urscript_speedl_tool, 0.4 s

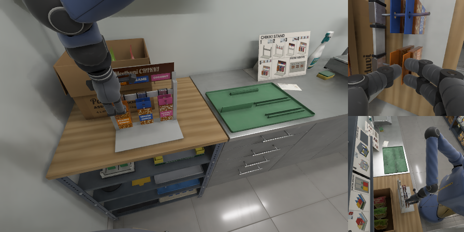R -209 351 415, -10 93 36, 23 38 -90, 3, tips 0 -19 176, 15 7 175, -15 6 175. Base. Camera 552, 0 70 72, 100 0 0

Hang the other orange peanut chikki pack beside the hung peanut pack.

speedl(in_tool([-0.001, 0.000, 0.002, 0.00, 0.00, 0.00]), a=5)
rq_move(244)
set_thumb([0.000, -0.004, 0.000])
set_index([0.000, 0.006, 0.005])
set_middle([0.000, 0.006, 0.006])
set_base([0.000, 0.000, 0.000])
